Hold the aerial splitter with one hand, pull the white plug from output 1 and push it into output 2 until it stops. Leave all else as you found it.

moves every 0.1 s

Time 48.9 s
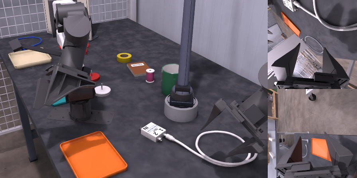C530 R449594389483571431441549564075 L543609383425564482560554441075

L500500500500500500497
R502499502500501498500 L501500503502499500500
R506498504500503495497 L501501507504498500494
R512497508499506490500 L501501511507497500500
R518497512500508485500 L501500515509494501492
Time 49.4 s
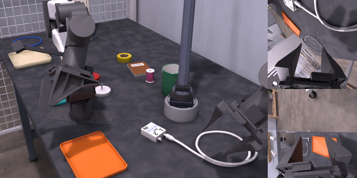C530 R452595389488571431442552563072 L542608384425564482561556443058

R521496515500512480500 L501500519512493501500
R520495517501516477497 L500500523514492502492
R520495519502519475500 L500500524516490502500
R519494519503521474500 L500499525517490502492
R520493519504522474500 L500499525518489502500
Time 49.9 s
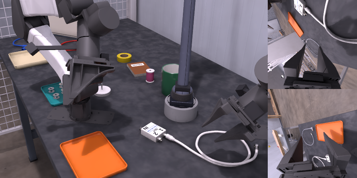C530 R464593394502574433461562568069 L541606391423563486562565456042

R520492519505522474496 L500498525519489502493
R522493520507522474500 L500499525519489502500
R525494521509520474500 L501500526519489501496
R527496522511520474500 L501501525519489501500
R529497522511519475496 L501501524519489501500
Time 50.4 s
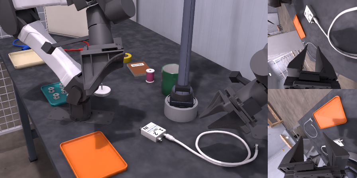C530 R474590400512578438492563577061 L540604399422561490561575474031

R532499521512519474500 L500501522519489501500
R537501519512518474500 L500501522520489501500
R539504518513518474500 L500500521520489500500
R541507518514518474500 L500499521520489500500
R542512518514518475500 L500499520519489500500
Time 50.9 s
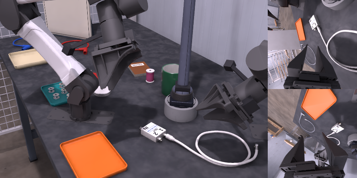C530 R485592406520582446520550584061 L539602407420560495560580495031

R542520520515518477500 L501500519518489500500
R541526520516518478500 L501502515516490499500
R541533520517518479500 L502503511513491499500
R539540520518518481500 L502504507510493498500
R540543520518518481500 L502505504
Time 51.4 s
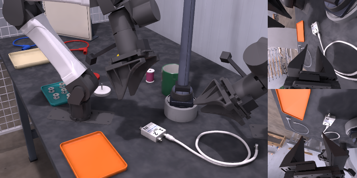C530 R496600411526585454543532584061 L538601412419559498558580511031

R542546520518518481500
R543549520518518481500
R541547519517517482500
R538541516515515484500
R532529512511512486500
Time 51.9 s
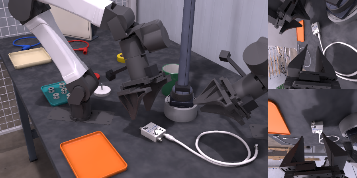C530 R506619418531589466563508577061 L538600412419559497558580514031

R526516508
hold
hold
R508504501
R508510497
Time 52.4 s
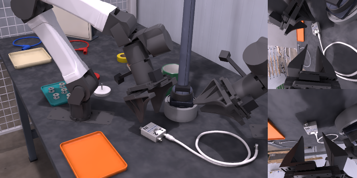C530 R511621419536587467567500574061 L538600412419559497558580514031

R510517492502500500500
R512526490
R513530489501499499500
R512528492
R510522495
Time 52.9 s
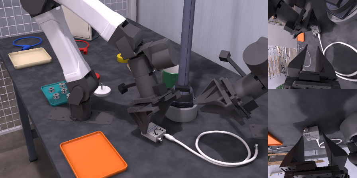C530 R513630416533589469568500573061 L538600412419559497558580514031

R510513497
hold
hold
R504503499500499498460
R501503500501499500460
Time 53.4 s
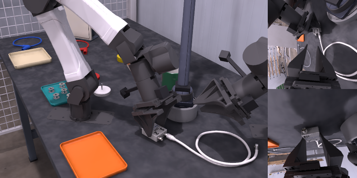C530 R516631415537587468568498573045 L538600412419559497558580514031

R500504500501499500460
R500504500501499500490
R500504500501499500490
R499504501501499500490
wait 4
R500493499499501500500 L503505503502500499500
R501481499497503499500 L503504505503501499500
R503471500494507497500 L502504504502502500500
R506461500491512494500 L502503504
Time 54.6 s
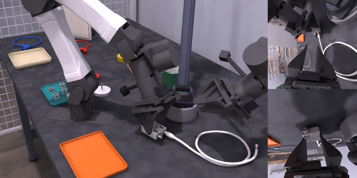C530 R515629416536587468568499573044 L538600412419559498558580515031

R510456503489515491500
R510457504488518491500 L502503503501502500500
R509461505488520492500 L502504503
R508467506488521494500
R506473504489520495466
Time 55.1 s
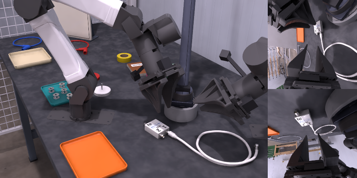C530 R522614420541577451577499563033 L538600412419559498558580515031

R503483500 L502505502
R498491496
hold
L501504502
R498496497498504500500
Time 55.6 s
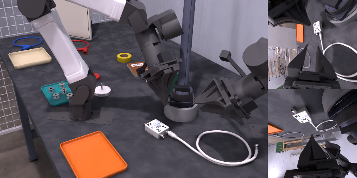C530 R522612420536574444584501555000 L538601412419559499558580515031

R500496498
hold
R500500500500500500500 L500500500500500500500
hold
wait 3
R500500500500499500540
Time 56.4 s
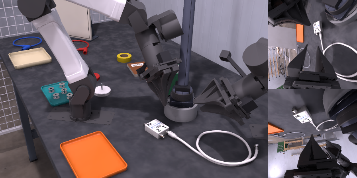C530 R521612420536574443584501554000 L538601413419559499558580515031

R500504501501498500540
R499508502501496499540
R497513502502493500529
R495518501503491500500
R494519500503490500500
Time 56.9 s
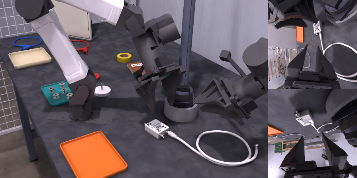C530 R520615420536575445583501556060 L538601413419559499558580515031

R496518500503490500500
R498518501502489500500
R499519501502489500500
R499522501502490500500
R498525501502491500500
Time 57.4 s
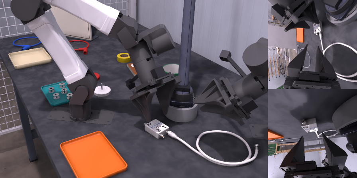C530 R517622419539577450577502563060 L538601413419559499558580515031

R500525501502493500500
R502523502
R505519502
R506516501
R505513501
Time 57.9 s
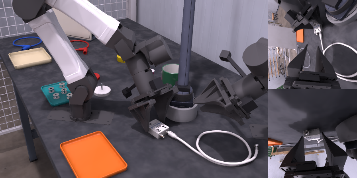C530 R516630420540579453574502567060 L538601413419559499558580515031

R505510500
R504508500
hold
hold
R501504500500499500460
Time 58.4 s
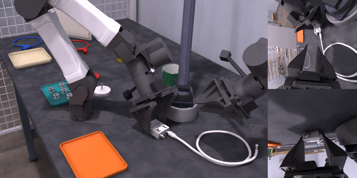C530 R517632420541578453574502568059 L538601413419559499558580515031

R501504500501499500460
R500504500500500500460
R499504501501500500490
R499504501501500500490
R499504501501500500490
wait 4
R502493500499501499500 L500502500501499500500
R504481500498502497500 L500503501503498499500
R505467501495504495500 L500504502505497499500
R507454500493507492500 L500505502507496499500
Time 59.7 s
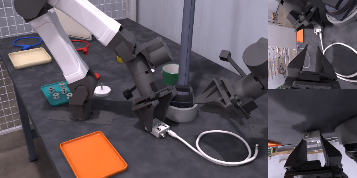C530 R517630420542578453573502568044 L538600413419559499558580516031

R509445501491510489500 L500506502508496499500
R507446500490512490500 L501508503508495498500
R504456499490513492500 L500507503508496499500
R502467498491512495500 L500506503
R499478495 L500505502505497500500
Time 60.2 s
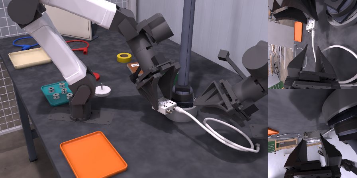C530 R521614423547568444577498563044 L539602413420560500558577525031

hold
L499502502502499500500
R500492495
hold
R504491497
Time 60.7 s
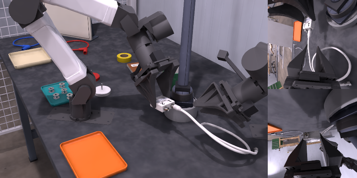C530 R520613422543568440580501559044 L538603414421561500559576527031

hold
hold
hold
hold
hold
L490503503500500503500
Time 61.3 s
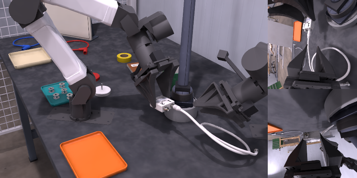C530 R519612422543567440581501559044 L538603414421561500559576527031

L479505507499501505500
L467509510499502506500
L461511509499501507500
L460503503499499508500
L464494497498497510500
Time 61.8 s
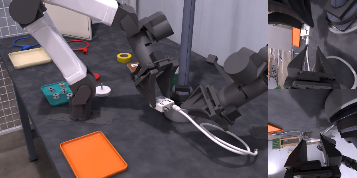C530 R518613422542568440581503559044 L530607418420560504559577524031

L472488496
R516486498498502491500
hold
L487483497499499509469
L491488497499499506500
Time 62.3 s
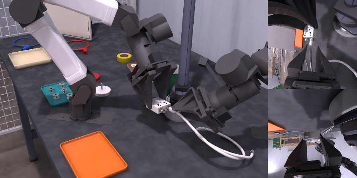C530 R517614422540569440581505559044 L525607417417556502555580525031

hold
hold
hold
hold
L495494499500499503513
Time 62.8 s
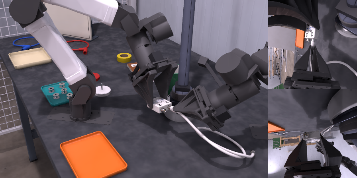C530 R518613422540569440581504559044 L525606417416555502554581524011

hold
hold
hold
L496499501501500502500
L497505505502501502500
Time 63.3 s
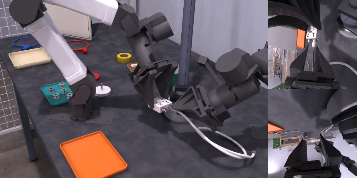C530 R518613422541568440581503559044 L524605417416553502552582524024

L497509507503502502500
L498510508503502503500
L498508508
L498503506502502503500
hold
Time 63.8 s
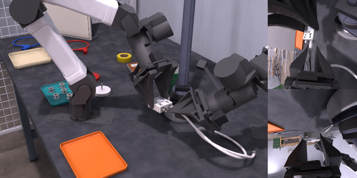C530 R518613422541568440581503559044 L523608418415552503551582525024

hold
hold
hold
L501502504502501500476
L501503504
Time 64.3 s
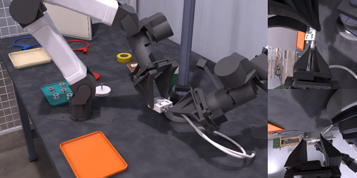C530 R518613422541568440581503559044 L523607418414551503550583525012

hold
hold
hold
hold
R502497503500499499500 L502505497500498498500
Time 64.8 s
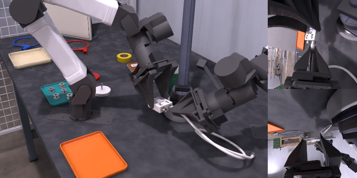C530 R518613422541568440581503558044 L523607418414551503550583525011

R494504507503497504500 L504507490498495497500
R486512512505495509500 L505510483496492496500
R477519517508493514500 L506512476494489495500
R467526523511491520500 L508515468492485494500
R458532529514489525500 L509517459491482493500
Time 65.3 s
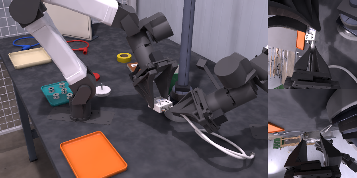C530 R518613422541569440581503559044 L523607417414551502550583525011

R451535533516488528500 L510518453490479492500
R447537537518487530500 L510519449489477492500
R445538538518486531500 L510520447488476491500
R444539539519486532500 L510520446
L510520446488475492500
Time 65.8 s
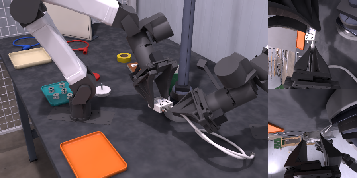C530 R517614422540569440581504558044 L524608417415552502551582525011

hold
hold
R436541542521485535500 L511520440487472491500
R430542545523484538500 L512521435486470490500
R429543546524484539500 L513521433
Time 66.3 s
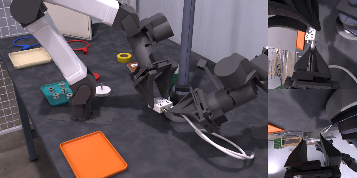C530 R517614423540569440581505558044 L524608417415552502551582525011

R429543546
hold
L511516447488475493500
hold
hold
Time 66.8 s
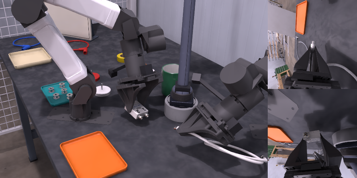C530 R501624433522588458570516570044 L526612401421557476550582529011

hold
R494502503502498503500
hold
R504497498499500498500 L500499501499501500500
R517489493496503491500 L494494503500504502500
R528482488493506485500 L490489508502508504500
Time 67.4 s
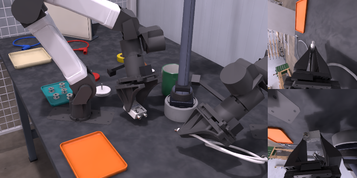C530 R500624434520589460569516570044 L526613400422557474550582529011

R536476483490508481500 L487486514503511505500
R541471480489509477500 L485482519505515506500
R541470477488510476500 L484478522505517508500
R539470476488510476500 L484477522506518508500
R538470476487510477500 L485478522506518508500
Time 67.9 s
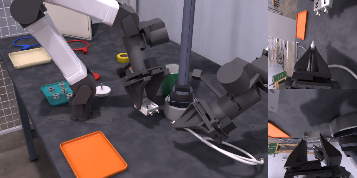C530 R510618428532580450577509564044 L523610405418555487551582527011

R536471478488509479500 L486479519505516508500
R532473480489507481500 L487480516504514508500
R525478484491506485500 L490483512
R518483488 L492485508
R513486492 L493487504
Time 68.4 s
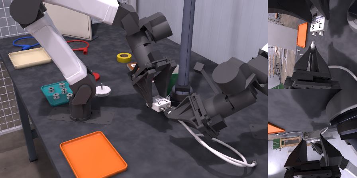C530 R517613424540570440581503558044 L521608410415552501551582525011

hold
hold
R507495496499501497500
R505502497500499499500 L494489500499502504500
R505506496501499500500
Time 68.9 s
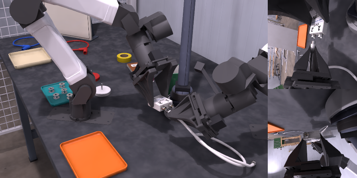C530 R518612422541567439582502557044 L521607411415552503551582525011

R505508496
R505510497501498501500
R505509496
R508504496500498499500
R512497496
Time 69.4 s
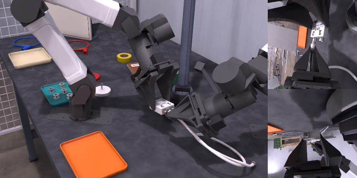C530 R519614421541568439582503557044 L521607411414552503551582525011

R513494496500499497500
R514493495
R514492495
hold
hold
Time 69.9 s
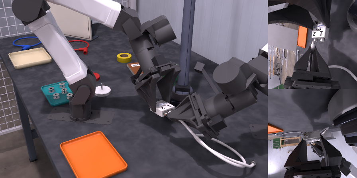C530 R519615420540569440581504558044 L521607411415552502551583525011

hold
R516481492496502491500 L499500508502504501500
R518473488493505488500 L504509513505506498500
R519470487491505486500 L506514513505506496500
R521468487 L506517513
R523467486491505485500
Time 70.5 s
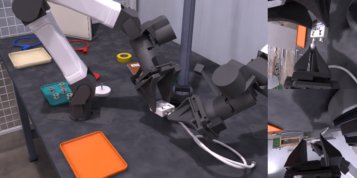C530 R520615420540569439581504558044 L521609411415553503552581526011

R525467484492506484500 L504509514503505498500
R524470484 L501501516503506501500
R524473485493505486500 L499495517503507503500
R523473485 L498494518503507504500
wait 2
R523474485493506486500 L499491521504509504500
R525473483493508485500 L499488525504510504500
R534462476490510480500 L500485534506515505500
R543450469486512473500 L501483545508520506500
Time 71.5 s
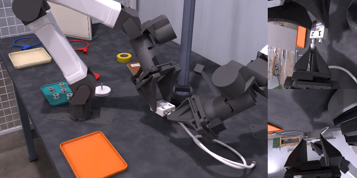C530 R520614420540569439581504558044 L520608411415552504551582526011

R549438463483515468500 L503481554511525507500
R553427457480517463500 L505480563512529508500
R556418452478520458500 L507478571514533508500
R559409447476523454500 L509476578515536509500
R560400443474525451500 L512474584517539509500
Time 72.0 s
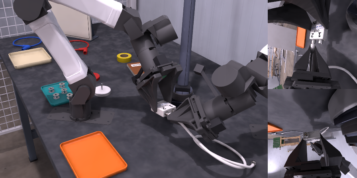C530 R521614419539568439582504557044 L520608412414551505551582525011

R561394440472527448500 L514472589518542509500
R561392440472527447500 L515472590518543509500
R560394441472526448500 L515472588518542509500
R557406448475523453500 L512475579516538508500
R553419455478519459500 L509478569514533507500
R548433462481516465500 L506481559512528506500
R541446469485512471500 L503484548510523505500
R534459476488509477500 L501487538508518504500
R527470483492507483500 L500490527506513503500
R518481490495504489500 L499493517504508502500
R509490497499502495500 L498495507502503502500
R501498503502500500500 L497497499500499501500
R495504508504499503500 L497498492499496500500
R495505508504499504500
R496503507503499503500 L496497494499497501500
R500499503502500500500 L496496499500499502500
